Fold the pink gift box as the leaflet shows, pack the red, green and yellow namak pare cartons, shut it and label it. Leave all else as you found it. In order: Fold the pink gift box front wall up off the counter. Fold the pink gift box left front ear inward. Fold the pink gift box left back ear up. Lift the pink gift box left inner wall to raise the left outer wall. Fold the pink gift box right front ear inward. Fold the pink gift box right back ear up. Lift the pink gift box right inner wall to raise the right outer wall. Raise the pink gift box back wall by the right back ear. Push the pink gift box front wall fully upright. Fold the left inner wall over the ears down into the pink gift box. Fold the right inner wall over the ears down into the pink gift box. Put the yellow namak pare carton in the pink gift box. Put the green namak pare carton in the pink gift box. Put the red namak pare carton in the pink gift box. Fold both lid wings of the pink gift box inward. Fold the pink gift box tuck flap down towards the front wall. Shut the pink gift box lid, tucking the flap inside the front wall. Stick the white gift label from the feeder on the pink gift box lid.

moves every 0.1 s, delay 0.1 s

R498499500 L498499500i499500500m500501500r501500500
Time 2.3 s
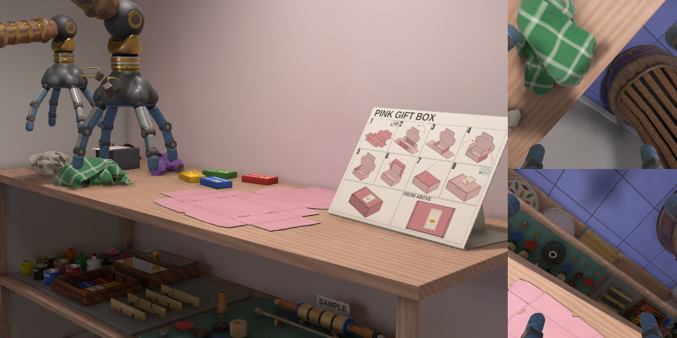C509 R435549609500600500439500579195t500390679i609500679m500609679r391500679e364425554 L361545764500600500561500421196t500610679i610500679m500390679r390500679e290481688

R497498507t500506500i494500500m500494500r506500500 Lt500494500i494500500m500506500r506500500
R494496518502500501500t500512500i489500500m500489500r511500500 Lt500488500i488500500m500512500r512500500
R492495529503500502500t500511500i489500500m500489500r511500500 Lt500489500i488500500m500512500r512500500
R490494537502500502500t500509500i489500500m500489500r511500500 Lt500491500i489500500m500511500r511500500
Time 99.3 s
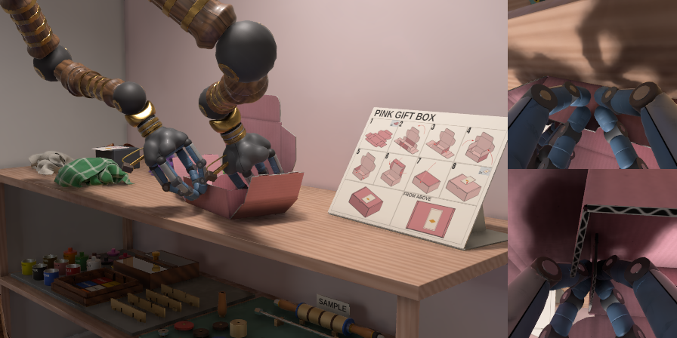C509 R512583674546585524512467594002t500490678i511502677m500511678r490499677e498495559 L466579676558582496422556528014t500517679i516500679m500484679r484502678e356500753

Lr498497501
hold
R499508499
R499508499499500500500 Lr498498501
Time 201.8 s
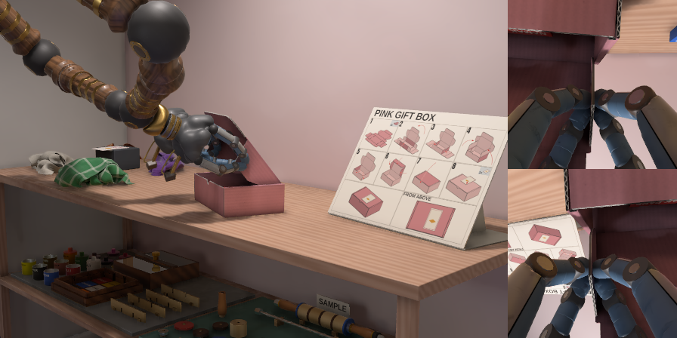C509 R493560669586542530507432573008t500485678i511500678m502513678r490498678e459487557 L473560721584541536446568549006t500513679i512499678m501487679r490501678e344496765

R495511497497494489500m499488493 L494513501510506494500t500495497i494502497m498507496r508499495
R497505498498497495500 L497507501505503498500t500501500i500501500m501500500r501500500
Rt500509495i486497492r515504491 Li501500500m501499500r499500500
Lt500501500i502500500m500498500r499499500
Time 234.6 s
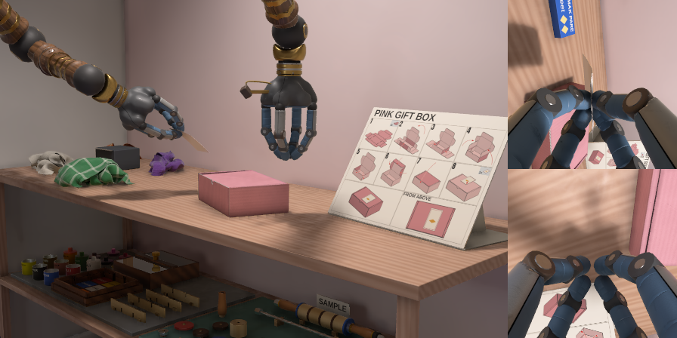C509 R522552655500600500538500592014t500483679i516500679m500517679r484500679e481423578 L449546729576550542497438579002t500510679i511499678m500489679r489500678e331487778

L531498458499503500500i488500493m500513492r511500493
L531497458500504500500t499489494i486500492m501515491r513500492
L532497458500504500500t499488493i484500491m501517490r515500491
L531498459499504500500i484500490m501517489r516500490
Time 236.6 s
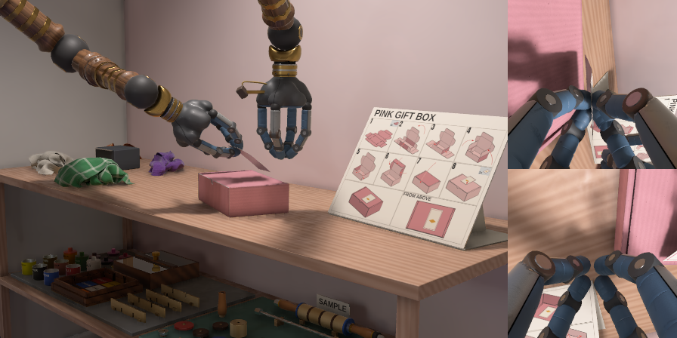C509 R519553665500600500539500592014t500483679i516500679m500517679r484500679e481424585 L490556692579552533506439579002t500510678i511499678m500489679r489500678e369494747

R488498530e500510527 L491514497t499489494i487501492m501515491r513500492
R489498530e499508528 L492511497t499491495i489501494m501512493r510500494
R488501530 L493511497t499491495
R488502531 L494509498t499491495r511500494
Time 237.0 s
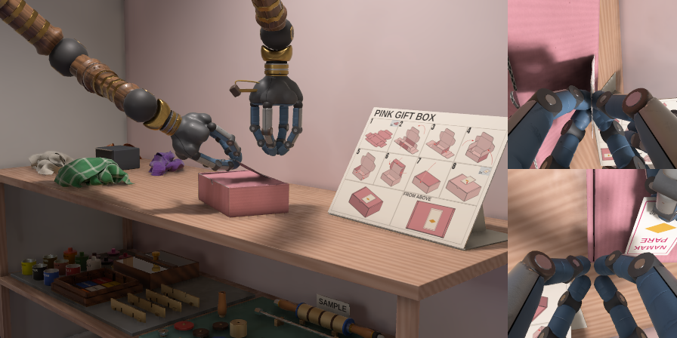C509 R515553678500600500539500592014t500483679i516500679m500517679r484500679e481426596 L488563691579552533507439579001t500510678i511499678m500489678r489500677e368496745

R486503529 L495506499t499491495
R483505527e496510527
R483505524e496509526
R484505521e495507521
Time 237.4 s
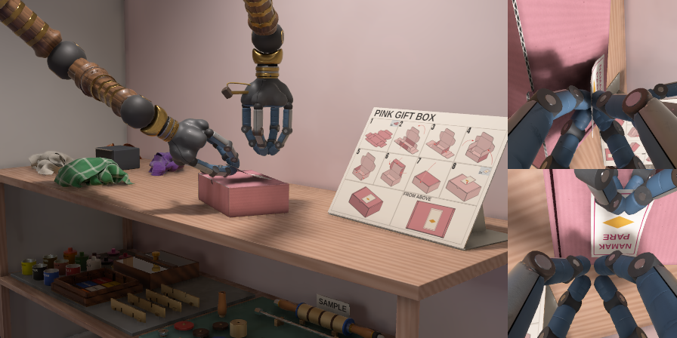C509 R509555691500600500539500592014t500483679i516500679m500517679r484500679e479429607 L487566691579552533507439579002t500510679i511499678m500489679r489500678e367498744

R488503514e497509515
Re498505507
Lt499490494i488501493m502513492r512500492
Lt499490494
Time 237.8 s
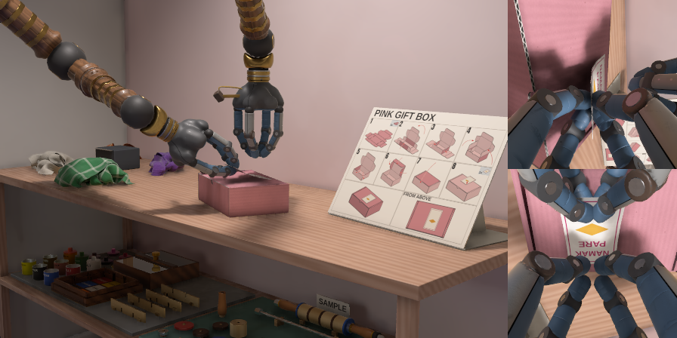C509 R504557698500600500539500592014t500483679i516500679m500517679r484500679e478430612 L487566691579552533507440579002t500510679i511499678m500489679r489500678e367498744

Lt499491495i489501494m502512493r511500493
R498499501 Lt499491495r511500494
Lt499491495
R497499502 L498499501
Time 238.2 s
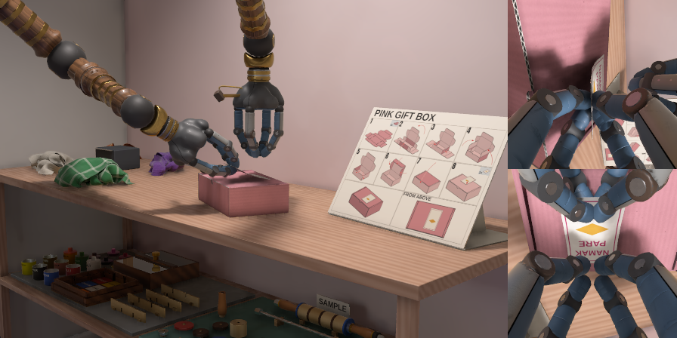C509 R504556698500600500539500592014t500483679i516500679m500517679r484500679e478430612 L487566691579552533507439579002t500510678i511499678m500489678r489500677e367498744

R497498502 L498499501
hold
hold
hold
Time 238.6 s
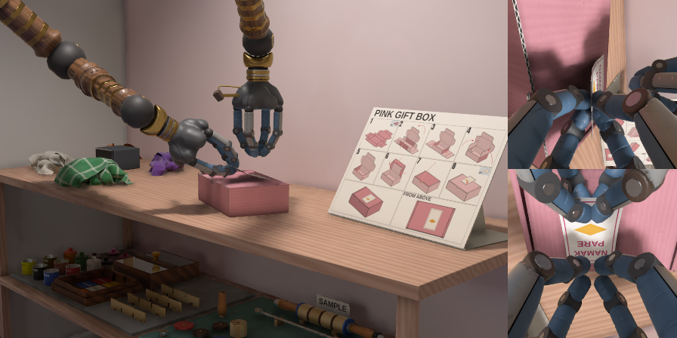C509 R504556698500600500538500592014t500483679i516500679m500517679r484500679e478430613 L487566691579552533507440579002t500510679i511499678m500489679r489500678e367498744

R499511501 L497498501
R500522501 L496497502
R500525501 L497499502
R499521500 L497500502
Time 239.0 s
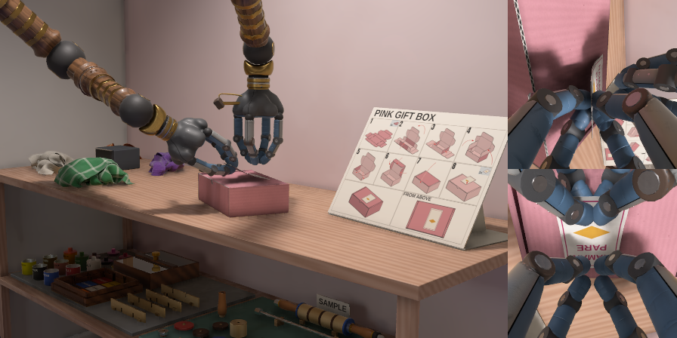C509 R504563698499600500538500592014t500483679i516500679m500517679r484500679e478434614 L486565691579552533507439579002t500510679i511499678m500489679r489500678e366498745

R498516500e496513508
R499511500 L498499500
R498508500
R498508500
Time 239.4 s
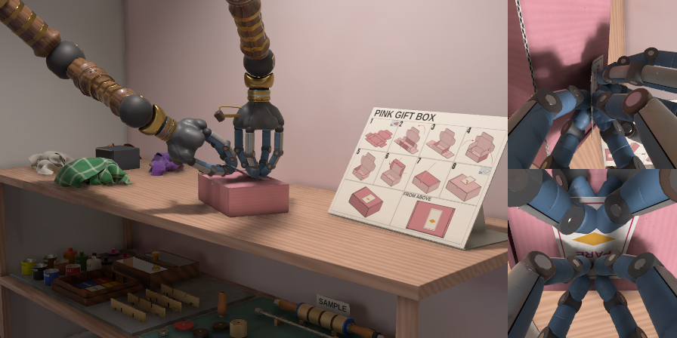C509 R504570699500600500539500592014t500483679i516500679m500517679r484500679e476440616 L486566692579552533507440579002t500510679i511499678m500489679r489500678e366498745

R499504500
hold
Rr498501501 Lt499491495i489500494r510500494
Lt499491495
Lt499491495i488501493
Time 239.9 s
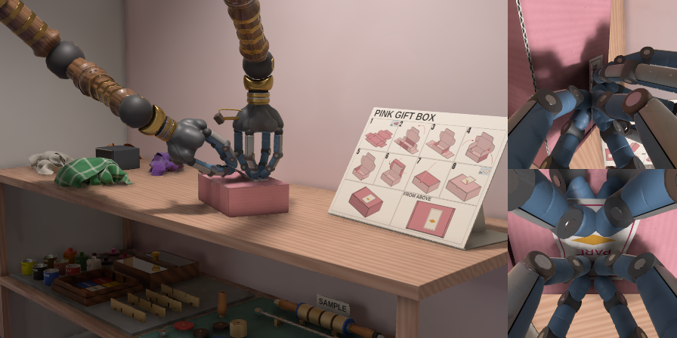C509 R504571699500600500539500592013t500483679i516500679m500516678r484499678e476441616 L486566692579552533507439579002t500510679i511499678m500489679r489500678e366498745

R499503499 Lt499491495
R499504499r497501501
Rm499502501
Lt499490494i486500492m501514492r512500493
Rr497501502 Lt499488493i484500491m501516491r514500492
Lt499487492i482500489m501517489r515500490
Rm498502502 Lt499492495i489500493m501511493r510500494
Rr496501502 Lt500497498i496500498m500504498r503500498
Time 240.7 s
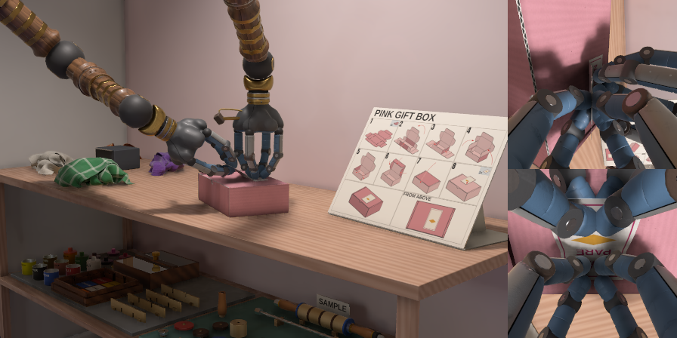C509 R504571699500600500539500592013t500483679i516500679m501516678r484500678e476441616 L486566692579552533507439579002t500510678i511499678m500489679r489499677e366498745

Rm498503502 Lt500501500i501500500m500499500r499500500
Rr496502502 Lt500502500i501500500m500499500r499500500
Lt500502500i502500500m500498500r498500500
Lt500502500i502500500m500498500r498500500
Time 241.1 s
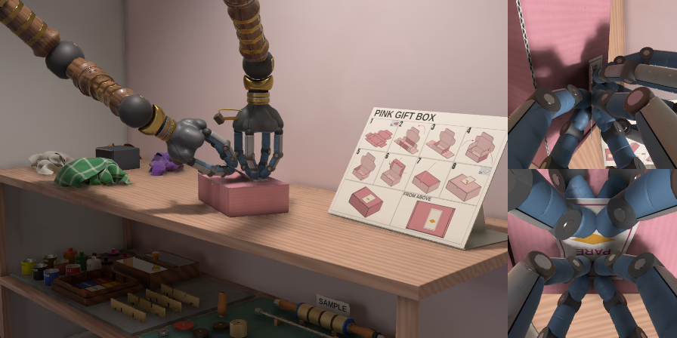C509 R504571699500600501538499592013t500483679i516500679m500516678r484499678e476441616 L486566692579552533507439579005t500512679i513499679m500487679r487499678e366498745

Rm498504502 Lt500506500i505501500m500494500r494500500
Rr495502503 Lt500508500i507501500m500491500r493500500
Lm499490500r495501501
Rt500499501 Li505501500m498491500
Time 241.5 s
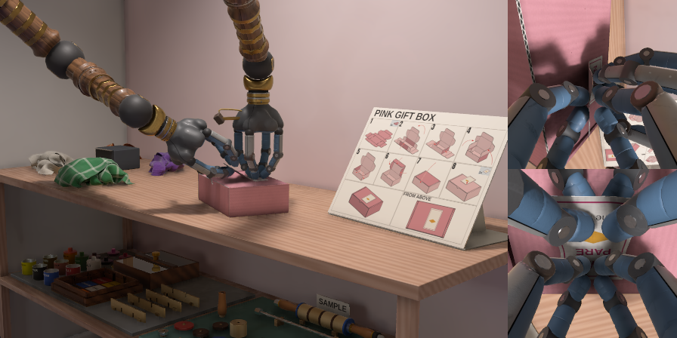C509 R504571699500600500538499592013t500483679i516500679m500516678r484500678e476441616 L486566692579552533506439579017t500519679i518499679m502483678r481499678e366498745

Rm497505503 Li502501500r499500501
Rr494502503 Lm498497500r499500500
Lm497498501
Rm498506503 Lm497499501
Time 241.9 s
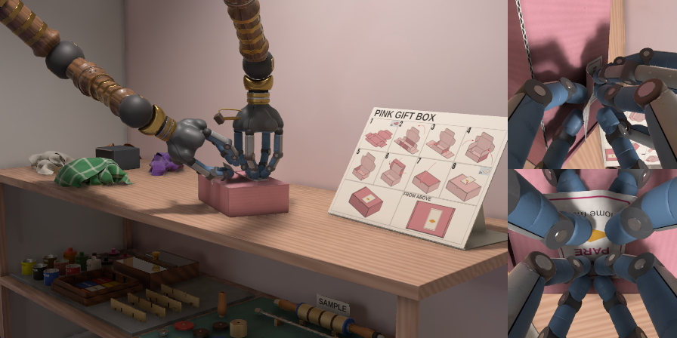C509 R504571699500600500538500592012t500484679i516500679m500516679r484500678e476441616 L486566692579551533506439579025t500521679i521500679m501476678r480500679e366498745

Rr494502503 Lm497500501
Rr493502503 Lm498501501
Lm498501501
R499505500m498507503
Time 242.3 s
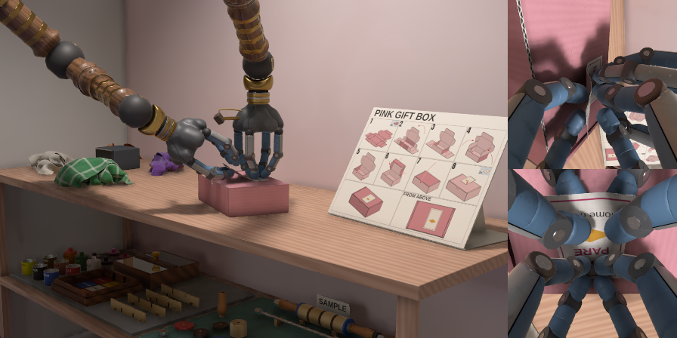C509 R504571699500600500538500592012t500484679i516500679m500516679r484500679e476441616 L485566692579552533507439579024t500521679i521500679m499477679r479500679e366498745

Lm499501501
hold
hold
Rm498508503 L500500500
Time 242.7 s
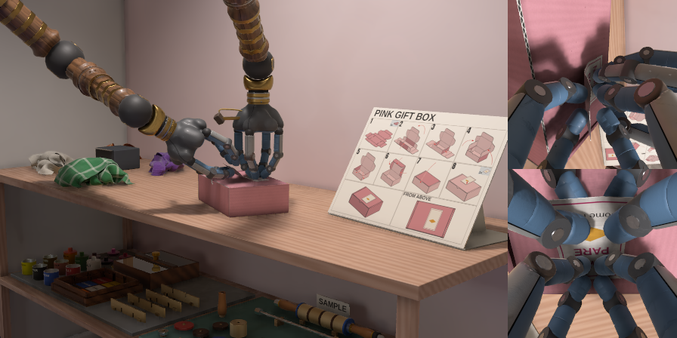C509 R504571699500600500538500592012t500484679i516500679m500516678r484500678e476441617 L485565692579552533507439579023t500521679i521500679m499479680r479500679e366498745

Rr492501503 Lm500500499
Rt500498500r492501503
Rr492501504 Lm501500500
Rt500498501
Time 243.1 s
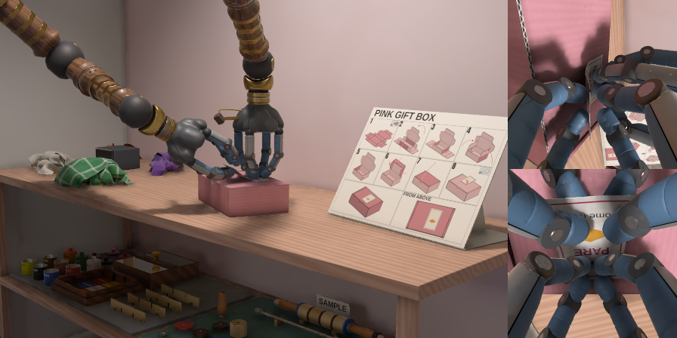C509 R504571699500600500538500592013t500483679i516500679m499517678r483500678e476442617 L486566692579552533507439579022t500521679i521500679m499479679r479500679e366498745

Rt500498501m499507504
Rm499507504
L495498499
Rt500499501 L490497497
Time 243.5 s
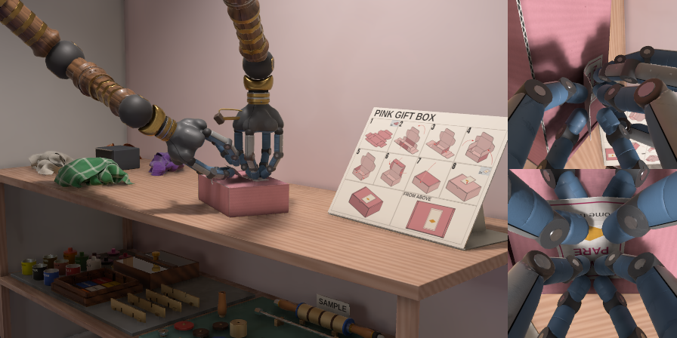C509 R505571699500600500538500592014t500483679i516500679m499517679r483500678e476441617 L485566691579551533507439579022t500521679i521500679m499479679r479500679e366498745

Rm500508504 L484494494
L479492492
L473491489
Rr492501504 L468490487
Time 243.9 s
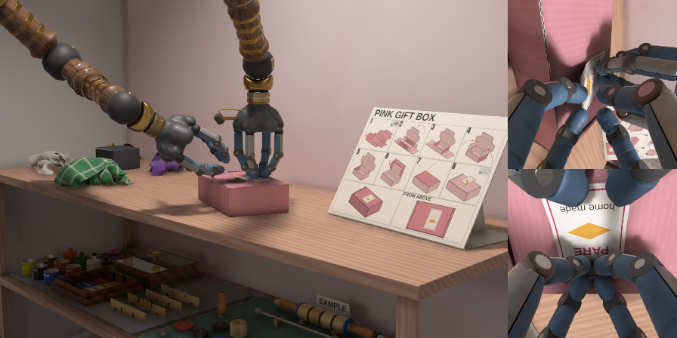C509 R505571699500600500538500592014t500483679i516500679m499517679r483500679e476441616 L478563688579552532507440579022t500521679i521500679m500479679r479500679e363499746

L466489486e492504505
Rm501508504 L467489487e494503504
L473491489
L480493492
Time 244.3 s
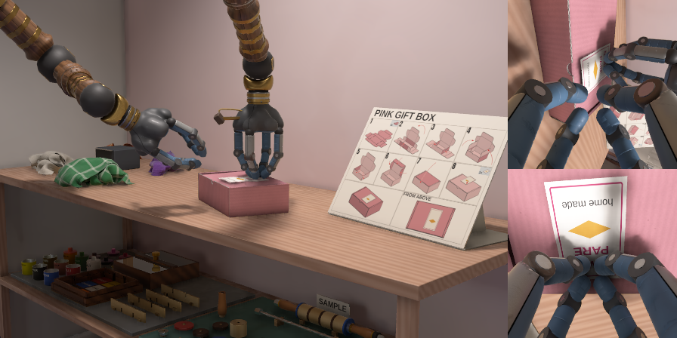C509 R505571699500600500538500592014t500483679i516500679m499517679r483500679e476442616 L463558682579551532507440579022t500521679i521500679m500479679r479500679e359501749

Rt500499500 L489496496
hold
Rr492501505
R498505499m502508504 L499500500
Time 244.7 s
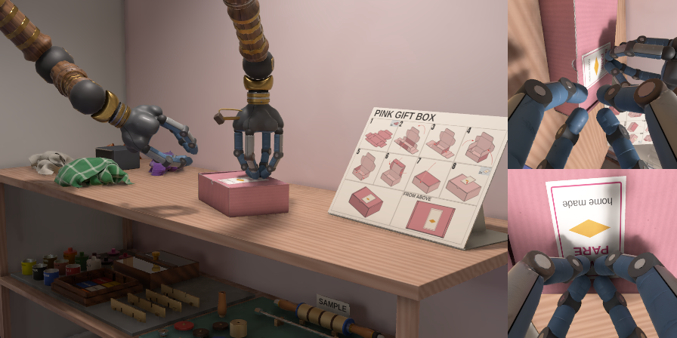C509 R505571699500600500539499592014t500483679i516500679m499517679r483500679e476442616 L459557681579551533507440579022t500521679i521500679m500479679r479500679e358502749

hold
Rt500501500
R497502499500499500500r491500504
R496495498501497498500r490500504e502504493
